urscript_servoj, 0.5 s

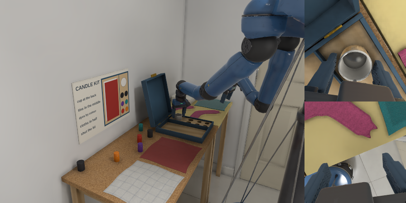R joints 35 5 118 9 -110 -31, 427 -418 133, 26 0 -97, 0 -100 0, 94. L joints -31 43 43 0 -77 -1, 620 -105 52, 14 -9 -99, -53 -85 0, 65. Torso joints 683. Base. Camera -150 1036 626, 63 -71 -33, -75 -66 0
servoj([0.6091, 0.0811, 2.0597, 0.1555, -1.9221, -0.5375]) # right
rq_move(0) # right
servoj([-0.5352, 0.7539, 0.7587, 0.0030, -1.3426, -0.0203]) # left
rq_move(79) # left
set_torso([0.683])
set_base([0.000, 0.000, 0.0000])

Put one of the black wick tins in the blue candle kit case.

servoj([0.6086, 0.0806, 2.0615, 0.1551, -1.9228, -0.5371]) # right
servoj([-0.5207, 0.6956, 0.9391, 0.0081, -1.4688, -0.0609]) # left
rq_move(82) # left
